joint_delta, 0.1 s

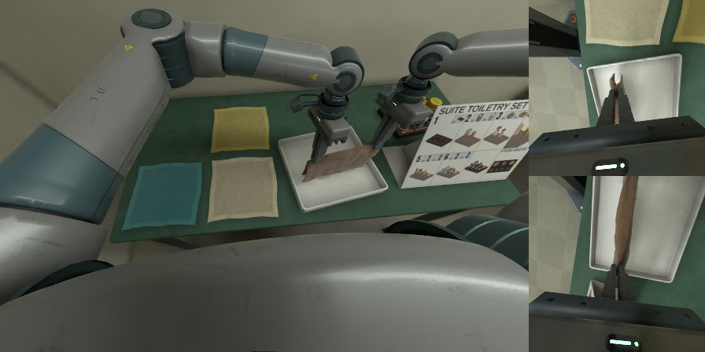R joints 121 68 -136 122 97 -76 -49, 432 -414 162, -15 -1 -99, 98 12 -15, 5. L joints 90 -10 -96 93 -82 81 19, 406 -209 162, -15 -2 -99, 98 12 -15, 8. Torso joints 746. Base. Head -7 63. Camera 117 -11 651, 45 -5 -89, -12 -99 0

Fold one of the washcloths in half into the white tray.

R447484530474494505497499 L482508491483495492479497 B500500500
